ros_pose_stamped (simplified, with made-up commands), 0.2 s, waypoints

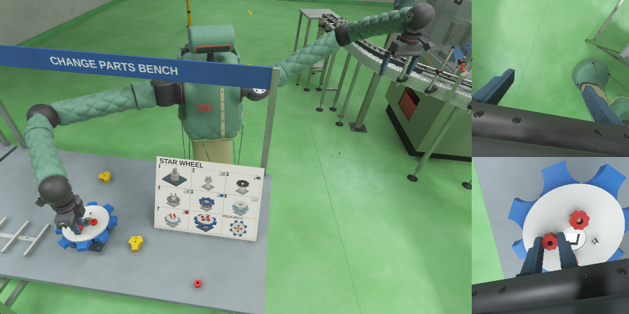R 747 -533 112, 0 0 -100, -100 1 0, 23. L 418 738 514, 0 0 -100, 0 -100 0, 110. Base. Camera 1390 -73 970, -74 12 -66, 14 99 3
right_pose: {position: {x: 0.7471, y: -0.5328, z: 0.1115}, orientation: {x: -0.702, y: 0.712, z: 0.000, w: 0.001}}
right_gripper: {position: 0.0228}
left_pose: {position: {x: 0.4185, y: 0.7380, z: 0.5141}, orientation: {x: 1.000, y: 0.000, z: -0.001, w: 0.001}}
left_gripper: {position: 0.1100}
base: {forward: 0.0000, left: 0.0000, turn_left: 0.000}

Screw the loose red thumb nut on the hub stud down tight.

right_pose: {position: {x: 0.7462, y: -0.5338, z: 0.1126}, orientation: {x: -0.630, y: 0.776, z: 0.000, w: 0.001}}
right_gripper: {position: 0.0000}
left_pose: {position: {x: 0.4189, y: 0.7378, z: 0.5142}, orientation: {x: 1.000, y: 0.000, z: 0.000, w: 0.000}}
base: {forward: -0.0001, left: 0.0000, turn_left: 0.000}
